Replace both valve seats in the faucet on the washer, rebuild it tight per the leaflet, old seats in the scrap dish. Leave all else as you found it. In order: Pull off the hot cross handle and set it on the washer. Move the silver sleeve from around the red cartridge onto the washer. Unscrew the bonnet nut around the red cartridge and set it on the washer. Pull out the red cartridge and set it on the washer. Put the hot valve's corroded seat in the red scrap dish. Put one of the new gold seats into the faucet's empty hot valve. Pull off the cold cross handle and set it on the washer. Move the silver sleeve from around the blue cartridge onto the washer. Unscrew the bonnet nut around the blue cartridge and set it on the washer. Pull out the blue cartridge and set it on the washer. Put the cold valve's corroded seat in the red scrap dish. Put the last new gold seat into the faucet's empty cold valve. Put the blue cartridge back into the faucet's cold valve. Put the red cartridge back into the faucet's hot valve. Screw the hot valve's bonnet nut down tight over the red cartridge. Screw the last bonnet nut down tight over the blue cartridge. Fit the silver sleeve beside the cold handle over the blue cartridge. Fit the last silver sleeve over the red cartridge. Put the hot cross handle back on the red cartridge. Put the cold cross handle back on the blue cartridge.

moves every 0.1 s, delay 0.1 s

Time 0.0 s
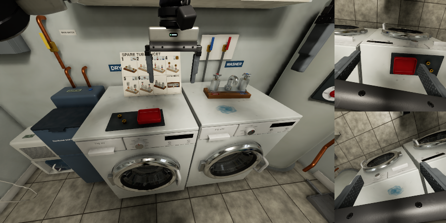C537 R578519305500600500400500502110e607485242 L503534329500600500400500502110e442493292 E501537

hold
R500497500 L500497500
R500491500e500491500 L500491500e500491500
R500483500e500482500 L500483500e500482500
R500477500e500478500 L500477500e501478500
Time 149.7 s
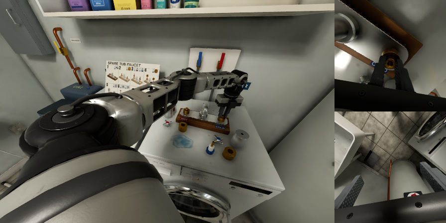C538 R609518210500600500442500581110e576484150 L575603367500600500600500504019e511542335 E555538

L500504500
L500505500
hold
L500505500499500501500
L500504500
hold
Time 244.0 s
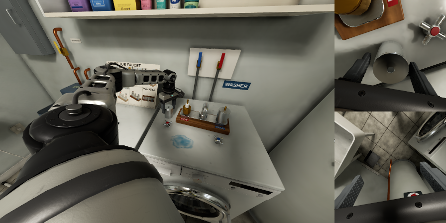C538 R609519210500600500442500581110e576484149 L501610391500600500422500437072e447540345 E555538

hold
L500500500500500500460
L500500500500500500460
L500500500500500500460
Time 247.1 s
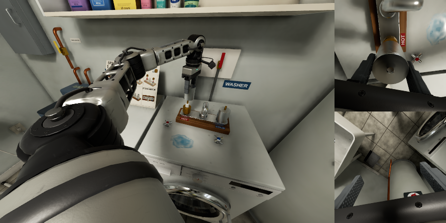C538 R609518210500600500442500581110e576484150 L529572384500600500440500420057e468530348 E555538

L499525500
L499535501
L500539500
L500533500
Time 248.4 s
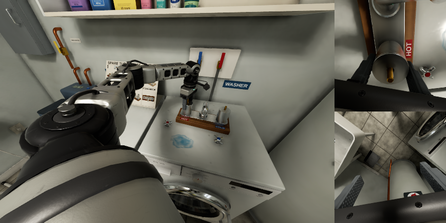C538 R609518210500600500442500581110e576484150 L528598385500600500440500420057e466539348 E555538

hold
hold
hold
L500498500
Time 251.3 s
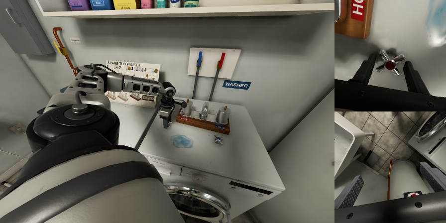C538 R609518210500600500442500581110e576484150 L499617367500600500467500406054e436539340 E555538

hold
hold
L500500500500500500460
L500500500500500500460
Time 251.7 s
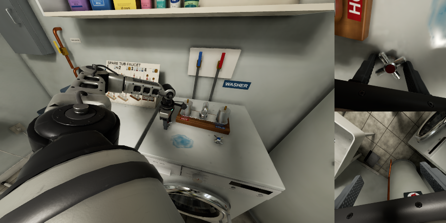C538 R609518210500600500442500581110e576484150 L499619367500600500467500406054e436540341 E555538

L500500500500500500460
L500500500500500500490
L500500500500500500490
L500500500500500500490
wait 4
L500493500
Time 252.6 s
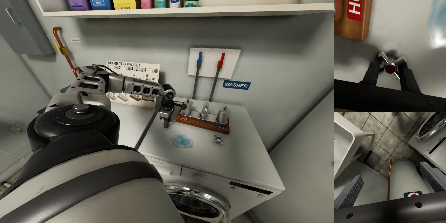C538 R609518210500600500442500581110e576484150 L499619367500600500467500406034e436540341 E555538

L501485500500501500500
L501476500500507500500
L502469501500514500500
L506461504500517500500
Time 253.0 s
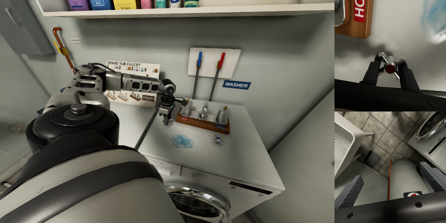C538 R609518210500600500442500581110e576484150 L499613367500600500462500407034e435538340 E555538

L511455507500517500500e506494504
L518454510500517500500e516494509
L524458514500517500500e525495512
L531465519500517501500e534496514
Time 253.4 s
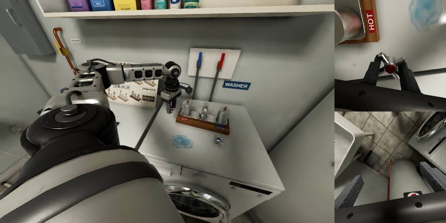C538 R609519210500600500442500581110e576484149 L504595370500600500440501420034e438537341 E555538

L536472522500517500500e542496514
L539482523500517500500e545496510
L538490523501517500500e546497508
L530498518501517500500e536498504
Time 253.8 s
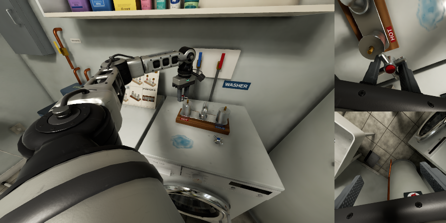C538 R609519210500600500442500581110e576484149 L521582380500600499419499441034e455535347 E555538

L519503512501515500500
L508504506501509499500
hold
L499500500500501500500
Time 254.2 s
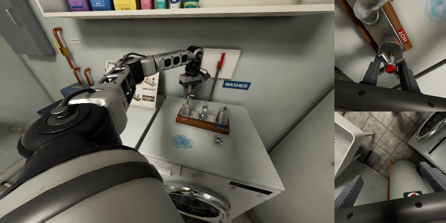C538 R609519210500600500442500581110e576484149 L529582384500600500410500457034e466534348 E555538

L500500500
hold
L500501500
L500507500
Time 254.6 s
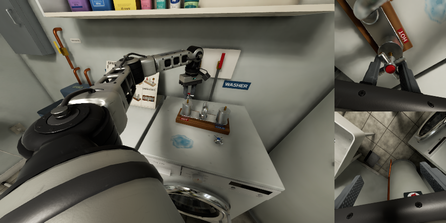C538 R609519210500600500442500581110e576484149 L529582384500600500409500458034e466534348 E555538

L500513500
L500513500
L500510500
hold
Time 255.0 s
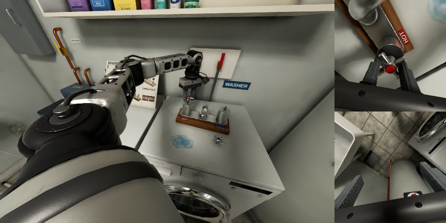C538 R609519210500600500442500581110e576484149 L529586384500600500409500457034e466536348 E555538

L499501500
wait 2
L500505500
L500510500
L500513500
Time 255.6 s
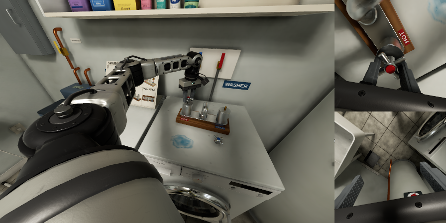C538 R609519210500600500442500581110e576484150 L529588384500600500410500457034e466536348 E555538

L500516500
hold
hold
hold
L499507500
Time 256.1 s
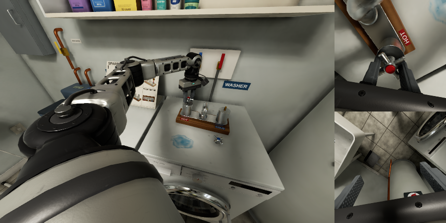C538 R609519210500600500442500581110e576484150 L529588385501600501410501457034e466537349 E555538

L499499500
L500497500
hold
hold
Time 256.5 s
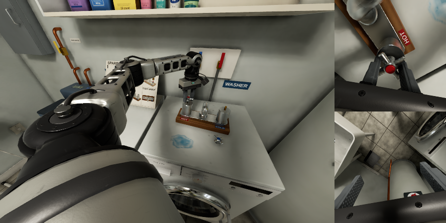C538 R609518210500600500442500581110e576484149 L529588384500600500410500457033e466536348 E555538

hold
L500500500500500500500
hold
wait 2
L500500500500500500518
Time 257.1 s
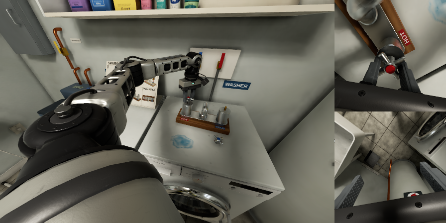C538 R609519210500600500442500581110e576484149 L529588384501600500410501457033e466536348 E555538

hold
hold
hold
L500499500
L500491500
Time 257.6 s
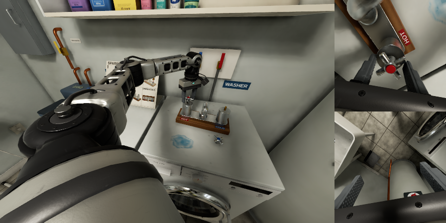C538 R609519210500600500442500581110e576484149 L529588385501600500410501457051e466536348 E555538

L500481499500499501500
L504475493500496501500
L510474486500491500500
L518479475500489500500
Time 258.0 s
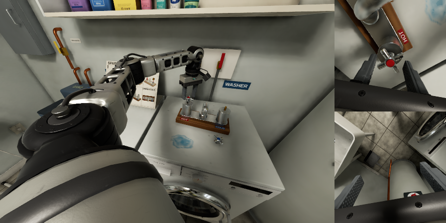C538 R609519210500600500442500581110e576484149 L529581383500600500411500455051e467534348 E555538

L526487465500488500500
L530496460500488500500
L530503459499488500503
L529510460499488500500
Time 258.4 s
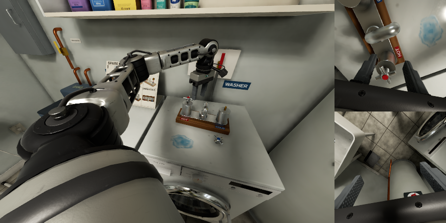C538 R609519210500600500442500581110e576484149 L540574370500600501420501440051e472533348 E555538

L528515461500488500500
L527520462500488500500
L525525464500488500500
L523532469500489500500
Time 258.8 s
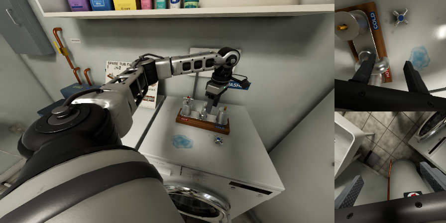C538 R609519210500600500442500581110e576484149 L552581352500600500433500426054e481535347 E555538

L520537473499489500500e520512495
L515541479499488500500
L511543485500488499500
L506538492500488499500
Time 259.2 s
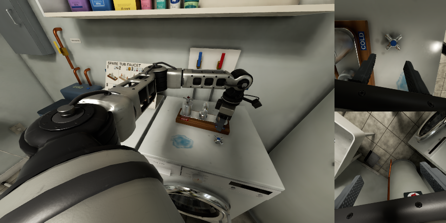C538 R609519210500600500442500581110e576484149 L561597340499600500447499415054e489541345 E555538

L503527496500489500500
L501514499500492500500
hold
hold
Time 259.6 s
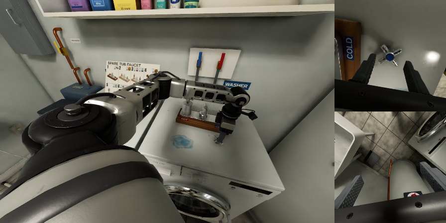C538 R609519210500600500442500581110e576484149 L563609337499600500461499408054e492547344 E555538

hold
L500512500
L499523500
L499523500
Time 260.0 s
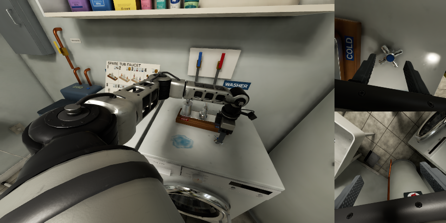C538 R609519210500600500442500581110e576484149 L563611338500600500461500408054e492547344 E555538

L500515500
L500510500
L500507500
hold
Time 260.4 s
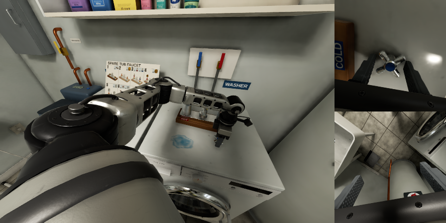C538 R609519210500600500442500581110e576484149 L563619338500600500461500408054e492551343 E555538

hold
L500500500500500500460
L500500500500500500460
L500500500500500500464
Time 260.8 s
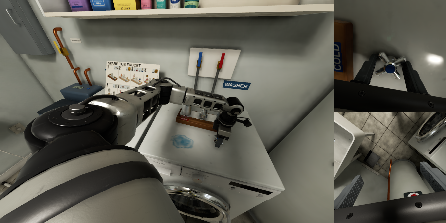C538 R609519210500600500442500581110e576484149 L563619338500600500461500408036e492551343 E555538

hold
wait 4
L500493500
L500485500500499500500
L500477501500492500500
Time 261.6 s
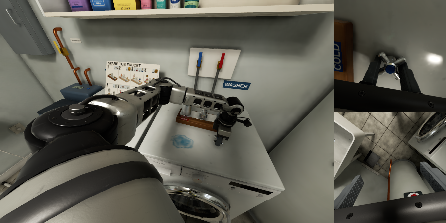C538 R609519210500600500442500581110e576484149 L563618337500600500461500408034e492551343 E555538

L501470503500485500500
L503461506500483500500
L505454510500482500500
L507454517500482500500
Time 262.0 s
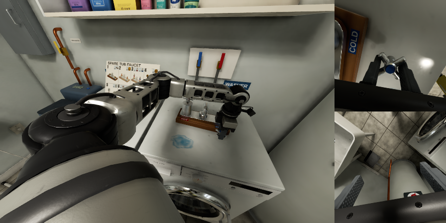C538 R609519210500600500442500581110e576484149 L563608338500600500475500403034e491546344 E555538

L510458524500482500500
L514465531500482500500
L516472536500482501500
L517481538501483500500
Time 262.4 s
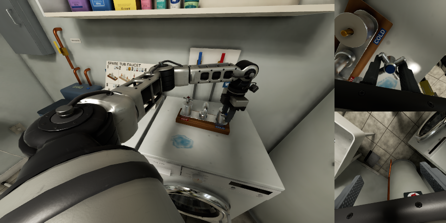C538 R609519210500600500442500581110e576484149 L567588347500600499503499400034e496538343 E555538

L517489539501483500500
L513497531501483500500
L509503520501484500500
L505504511501489500500
